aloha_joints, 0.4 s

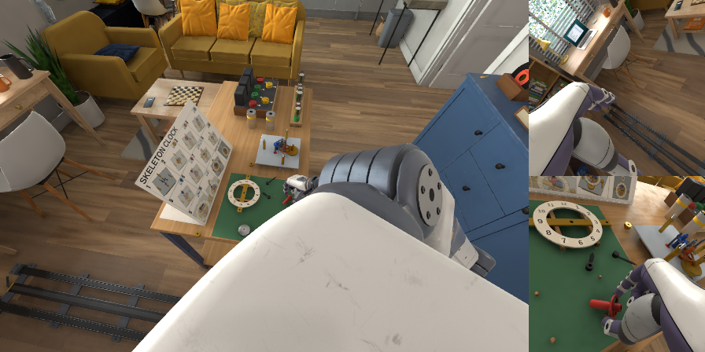R joints -45 22 26 109 47 -36 -1, 266 -439 40, 6 17 -98, 95 -31 0, 18, tips 15 24 124, 15 70 126, 7 44 69, -10 41 62, -21 40 56. L joints 95 43 -68 113 68 -97 64, 539 151 523, 0 0 -100, -100 0 0, 96, tips 15 12 123, 21 -106 124, 4 -106 125, -13 -107 122, -28 -104 102. Torso joints 867. Base. Head -52 55. Camera 95 -57 768, 36 -45 -82, -78 -62 0
[1.651, 0.750, -1.188, 1.968, 1.188, -1.701, 1.113, 1.00, 0.015, 0.012, 0.123, 0.021, -0.106, 0.124, 0.004, -0.106, 0.125, -0.013, -0.107, 0.122, -0.028, -0.104, 0.102, -0.787, 0.391, 0.448, 1.899, 0.812, -0.631, -0.013, 0.19, 0.015, 0.024, 0.124, 0.015, 0.070, 0.126, 0.007, 0.044, 0.069, -0.010, 0.041, 0.062, -0.021, 0.040, 0.056, 0.867, 0.000, 0.000, 0.000, -0.901, 0.959]

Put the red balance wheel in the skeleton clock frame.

[1.651, 0.750, -1.188, 1.968, 1.188, -1.701, 1.113, 1.00, 0.015, 0.012, 0.123, 0.021, -0.106, 0.124, 0.004, -0.106, 0.125, -0.013, -0.107, 0.122, -0.028, -0.104, 0.102, -0.822, 0.398, 0.495, 1.985, 0.808, -0.689, 0.032, 0.03, 0.015, 0.028, 0.124, 0.015, 0.066, 0.125, 0.007, 0.044, 0.069, -0.010, 0.041, 0.062, -0.021, 0.040, 0.056, 0.867, 0.000, 0.000, 0.000, -0.901, 0.959]
